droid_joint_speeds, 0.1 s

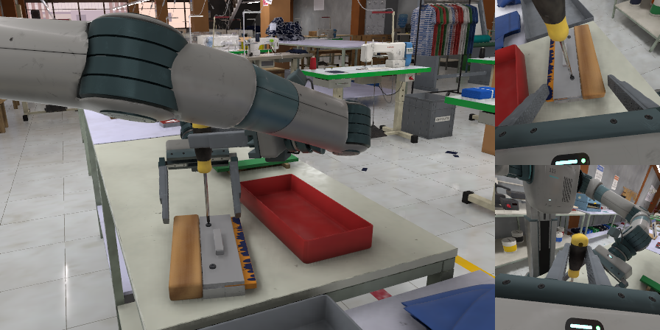R joints 88 39 -111 60 -8 111 63, 552 -232 195, -71 69 -14, 69 72 2, 33. L joints 73 14 -91 89 -77 41 -40, 551 -203 36, -15 -75 -64, -98 20 -1, 128. Torso joints 706. Base. Camera 384 -969 389, 31 90 -31, 94 -33 -2

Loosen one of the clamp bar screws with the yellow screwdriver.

[0.06, -0.05, -0.25, -0.04, 0.10, -0.01, -0.16, 1.00, -0.01, 0.00, 0.00, 0.00, 0.00, 0.00, -0.01, 0.00, 0.003, 0.000, 0.000, 0.00]
